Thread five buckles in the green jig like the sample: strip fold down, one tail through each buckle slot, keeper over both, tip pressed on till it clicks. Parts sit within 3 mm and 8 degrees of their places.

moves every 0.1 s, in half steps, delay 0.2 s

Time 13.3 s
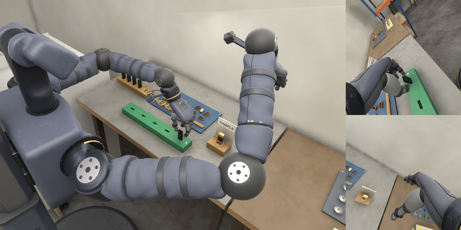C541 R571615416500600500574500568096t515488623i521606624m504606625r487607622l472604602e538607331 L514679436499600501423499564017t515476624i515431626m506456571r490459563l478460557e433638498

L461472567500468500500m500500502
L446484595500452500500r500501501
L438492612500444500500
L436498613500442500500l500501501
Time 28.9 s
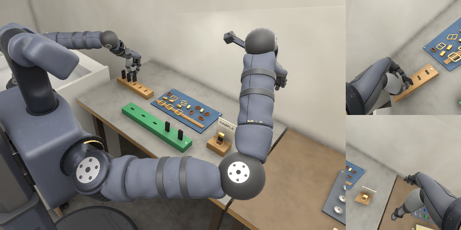C541 R570615416500600500574500568096t515488623i521606624m504606625r487607622l472604602e538607331 L461669524501600499426500432006t515469624i516441625m507456567r490459559l479460554e361629510

L541502392496570492500
L541504392498570490500
L541504392499570489500m500499499r499499499l500499499
L543504393499570489500
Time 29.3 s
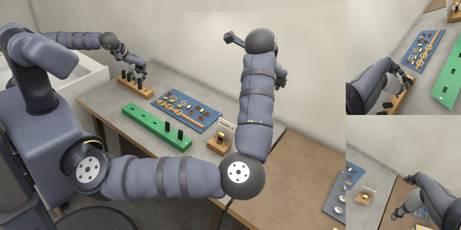C541 R570615416500600500574500568096t515488623i521606624m504606625r487607622l472604602e538607331 L469667503505600496403504475006t515469624i516441625m507456563r490458557l478459552e364628511

L543504393500570487500
L543506393500568487500
L539510401500564487500e570518505
L533518411502556488500e568516501
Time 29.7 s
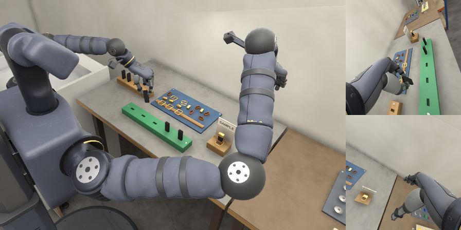C541 R570615416500600500574500568096t515488623i521606624m504606625r487607622l472604602e538607331 L478668480510599492404512526006t515469624i516441625m507455562r489457556l478458551e375631513

L523524436500540490500
L512526466499524494500
L504522488500510497500
hold
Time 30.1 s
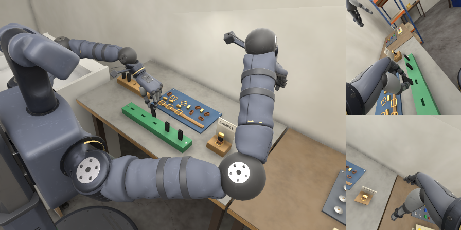C541 R571615416500600500574500568096t515488623i521606624m504606625r487607622l472604602e538607331 L486671461514598488423518561006t515469624i516441625m507455562r489457556l478458551e389635513

hold
hold
hold
L500500500
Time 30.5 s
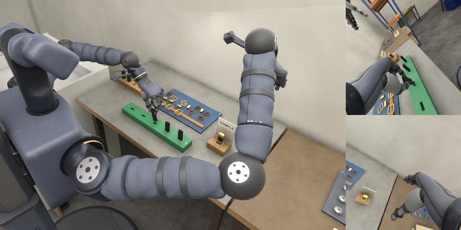C541 R570615416500600500574500568096t515488623i521606624m504606625r487607622l472604602e538607331 L486674460515598488426519564006t515469624i516441625m507455562r489457556l478458551e390637513

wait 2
L499508502497500500500
L497514503496498499500
L497516503496498499500
L497514500
L496508502
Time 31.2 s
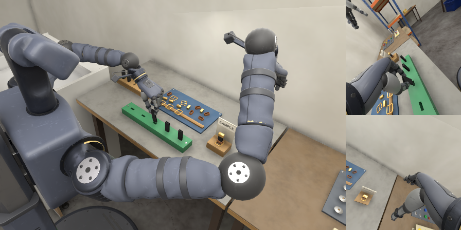C541 R571615416500600500574500568096t515488623i521606624m504606625r487607622l472604602e538607331 L486676460515598486425520563006t515469624i516441625m507455562r489457556l478458551e389638513

L495502503
L500500500503500505500
L505500497511500512500
L511502493516500518500
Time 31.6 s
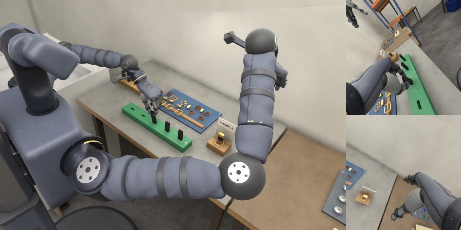C541 R571615416500600500574500568096t515488623i521606624m504606625r487607622l472604602e538607331 L486677460515598485425521563006t515469624i516441625m507455562r489457556l478458551e388640513

L512502489518500519500
L512504489515500517500
L509508492511500512500
L504512495
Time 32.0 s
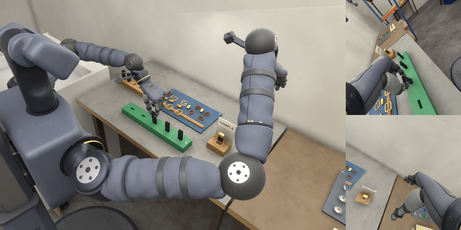C541 R571615416500600500574500568096t515488623i521606624m504606625r487607622l472604602e537607331 L487678459504600495424507564006t515469624i516441625m507455562r489457556l478458551e396635513

L501514498503500503500
L501510498
hold
hold
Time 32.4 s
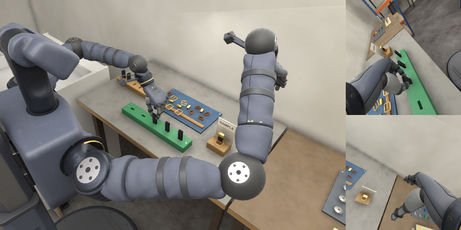C541 R570615416500600500574500568096t515488623i521606624m504606625r487607622l472604602e538607331 L488680458498600500424499565006t515469624i516441625m507455562r489457556l478458551e401634512

hold
Lt500492498i501507498
Lt500501500i500501500
Lt500502500i500499500
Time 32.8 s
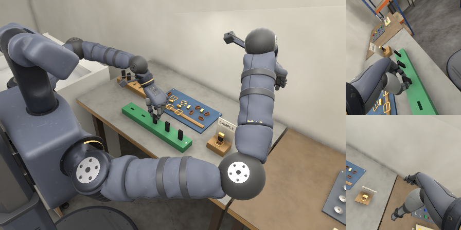C541 R570615416500600500574500568096t515488623i521606624m504606625r487607622l472604602e538607331 L488681458498600500424498565006t515469624i516441625m507455562r489457556l478458551e402634512

Lt500503500i500497500
Lt500503500i499496500
Lt500506500i499492500m500500502r500501502l500501501
Lt500503500m500503504r501503503l501503503
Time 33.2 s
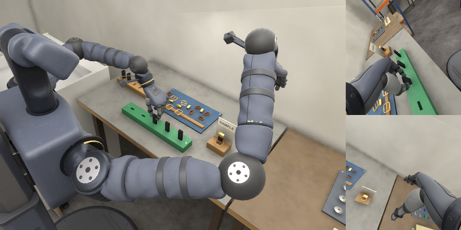C541 R571615416500600500574500568096t515488623i521606624m504606625r487607622l472604602e538607331 L488681458498600500424498565010t515472624i516439626m507455562r489457556l478458551e402634512

Lm500501505r500502506l500501504
Lm500501507r500501504l501501503
Ll501500506
L500490500m499499504r500500502
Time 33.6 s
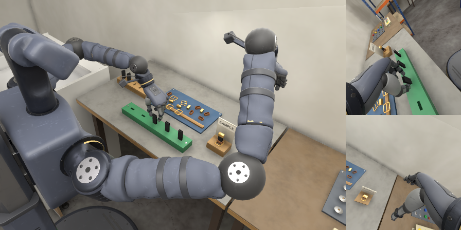C541 R571615416500600500574500568096t515488623i521606624m504606625r487607622l472604602e538607331 L488681458498600500424498565017t515476624i515431626m507456567r490460560l478460554e402634512

L500474500m499500502
L497460507500496500500m500500502r500500502e490478502
L488456521500486500500m500500502r500500502e476470504
L474462551500470500500m500500502r500500502e444472509
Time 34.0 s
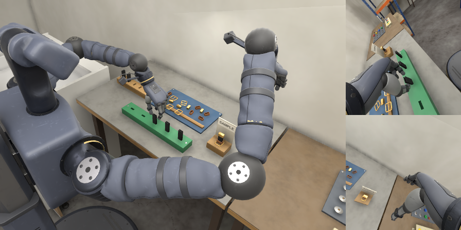C541 R571615416500600500574500568096t515488623i521606624m504606625r487607622l472604602e538607331 L488677458498600500423499564017t515476624i515431626m506456572r490460563l479461559e402633512

L458478584500452500500r500500502
L447490609501440498500
L444496617501434498500
L443498618500432500500
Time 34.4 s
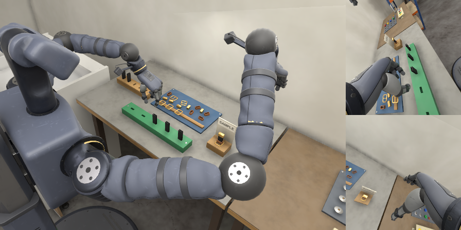C541 R571615416500600500574500568096t515488623i521606624m504606625r487607622l472604602e538607331 L482671472498600500409499542017t515476624i515431626m506457574r490460565l479460559e391628513

L444498617502432501500e412492488
L444498617502432501500
L444498620503432500500
L444498620503432500500
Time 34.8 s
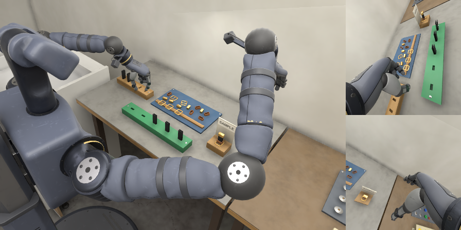C541 R570615416500600500574500568096t515488623i521606624m504606625r487607622l472604602e538607331 L470670497499600500400499493017t515476624i515431626m506457574r490460566l479460559e369628512

L443500618502432501500
L446500611500436500500
L453504599503444500500
L465508575503456500500e488496496
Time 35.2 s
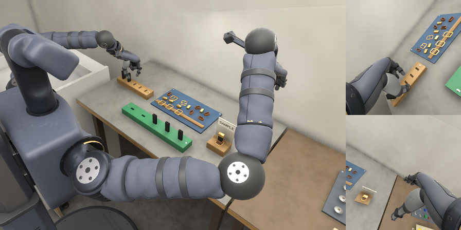C541 R570615416500600500574500568096t515488623i521606624m504606625r487607622l472604602e537607332 L458670522499600499416499446017t515476624i515431626m506457574r490460566l479460559e357628509

L479512545502472501500
L491510521502486501500
L498506506
L502502501500500500500
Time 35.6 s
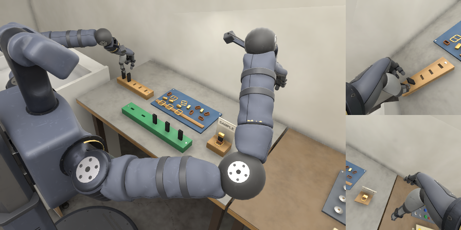C541 R570615416500600500574500568096t515488623i521606624m504606625r487607622l472604602e538607331 L451672536500600500434500425017t515476624i515431626m506457574r490460566l479460559e354628508

L500500500
hold
hold
hold
hold
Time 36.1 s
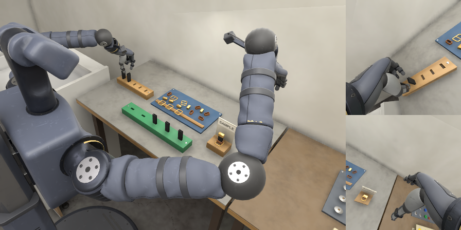C541 R570615416500600500574500568096t515488623i521606624m504606625r487607622l472604602e538607331 L451672536500600500435500424017t515476624i515431626m506457574r490460566l479460559e354629508

L501508498
L501518498
L501530498
L502536501500502500500
L502530501
L500518500
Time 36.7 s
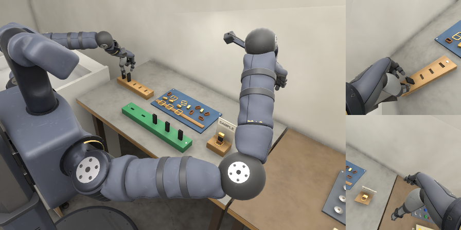C541 R570615416500600500574500568096t515488623i521606624m504606625r487607622l472604602e538607331 L451676536500600500435500424017t515476624i515431626m506457574r490460566l479460559e354630508

L498508499
L498502499
hold
hold
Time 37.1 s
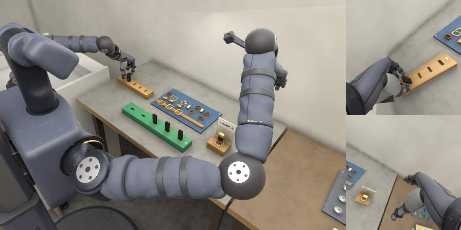C541 R570615416500600500574500568096t515488623i521606624m504606625r487607622l472604602e538607331 L451680536500600500434500425017t515476624i515431626m506457574r490460566l479460559e354631508

Lt500495500i500506500
hold
Lt500495500i501506500
Lt500496500i501507500
Lt500496500i501506500
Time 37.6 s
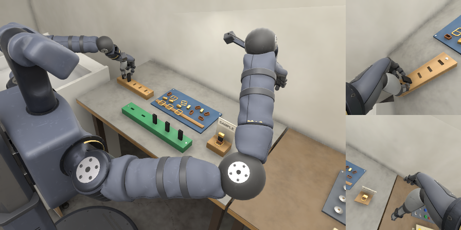C541 R570615416500600500574500568096t515488623i521606624m504606625r487607622l472604602e538607331 L451680536500600500434500425011t515472624i515435626m506457574r490460566l479460559e354631508

Lt500496500
Lt500496499i500506498
Lt501490497i502511496m500500497r500500497l500500498
Lt501486495i502515494
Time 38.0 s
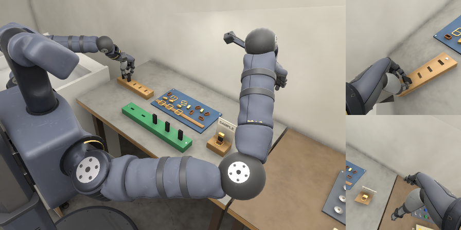C541 R570615416500600500574500568096t515488623i521606624m504606625r487607622l472604602e538607331 L451680536500600500434500425007t515470625i516439626m506457574r490460566l479460559e354631508

Lt501485495m500500497r500500497l501500497
L500492500i502513495m500500497r500500497
L500474500m500500497l501499498
L503454493498504499500t501487496m500500497r500500497l500500498
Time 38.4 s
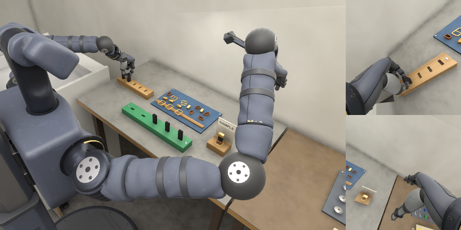C541 R570615416500600500574500568096t515488623i521606624m504606625r487607622l472604602e538607331 L451680536500600500434500425005t515469624i516441625m506456571r490460563l479460557e354631508

L508440478498514499500
L514444454497532497500m500500497r500499497l500500498
L524464426497550495500
L530484409496564492500t502486496m500500497r500499498l500499498
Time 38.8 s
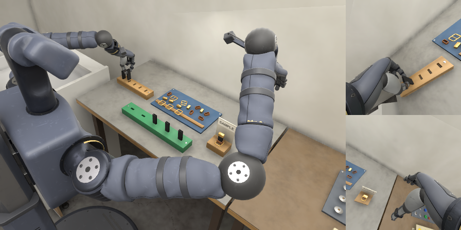C541 R570615416500600500574500568096t515488623i521606624m504606625r487607622l472604602e538607331 L452672534500600500431500428005t515469624i516441625m506456568r490460560l479460555e354629508

L531498402496568492500
L531502402498570490500m500499497r500499498l500499498e507498501
L532504400498570490500
L532502400499570489500
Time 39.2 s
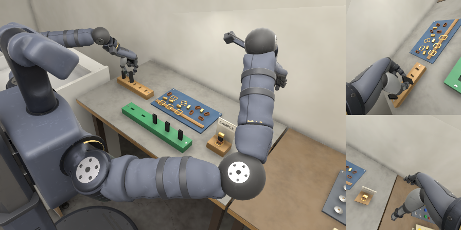C541 R570615416500600500574500568096t515488623i521606624m504606625r487607622l472604602e538607331 L458667517504600497407503463005t515469624i516441625m506456565r490459558l478459553e353629507

L532504400499570489500r499498499l500499499
L532504400499568489500
L534506401500568487500
L532510407500564487500
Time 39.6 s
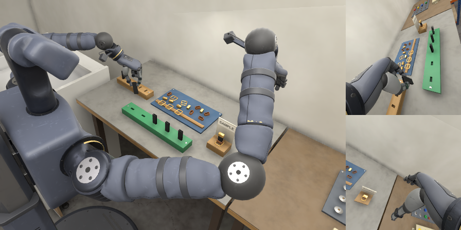C541 R570615416500600500574500568096t515488623i521606624m504606625r487607622l472604602e538607331 L465668495509599493401510513006t515469624i516441625m506455563r490458556l478458551e358630509

L527518419502556488500e557514513
L519524441500542490500e542510508
L509528466499524494500e526514503
L503522487500510497500
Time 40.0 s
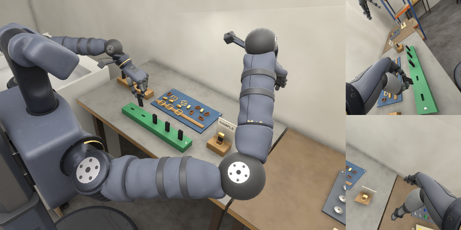C541 R571615416500600500574500568096t515488623i521606624m504606625r487607622l472604602e538607331 L471670476513599489419517556006t515469624i516441625m506455563r489457555l478458551e370633512

hold
hold
L500500500
hold
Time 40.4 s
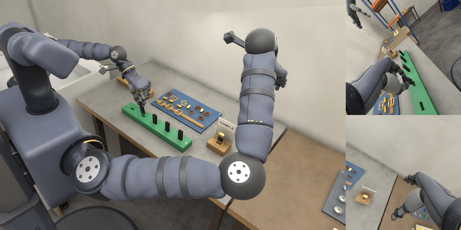C541 R570615416500600500574500568096t515488623i521606624m504606625r487607622l472604602e538607331 L473674471515598488426519565006t515469624i516441625m506455563r489457555l478458551e373635513

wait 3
L499508502497498500500
L500514503497496500500
L500516503
L499514502
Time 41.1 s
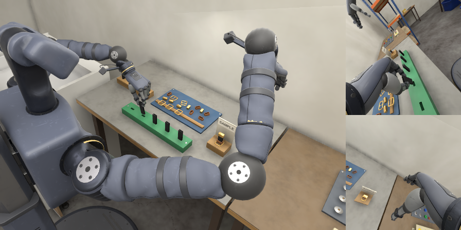C541 R571615416500600500574500568096t515488623i521606624m504606625r487607622l472604602e538607331 L473675471515598487426520564006t515469624i516441625m506455563r489457555l478458551e373635513

L496508505
L495504503
L500500500503500505500
L504500495511500512500
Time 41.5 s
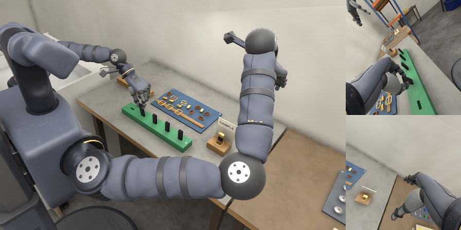C541 R571615416500600500574500568096t515488623i521606624m504606625r487607622l472604602e538607331 L473677472515598486425520563006t515469624i516441625m506455563r489457555l478458551e372636512

L510500490516500518500
L513502490518500519500
L512506492515500517500
L508508493511498512500
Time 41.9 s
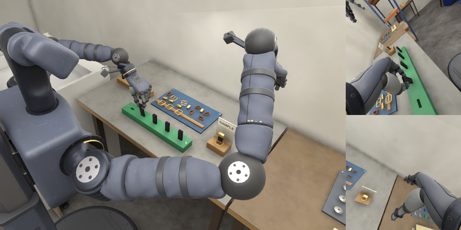C541 R570615416500600500574500568096t515488623i521606624m504606625r487607622l472604602e538607331 L473678471507599493424510564006t515469624i516441625m506455563r489457555l478458551e377634513

L504512495
L503514497503500503500
hold
hold
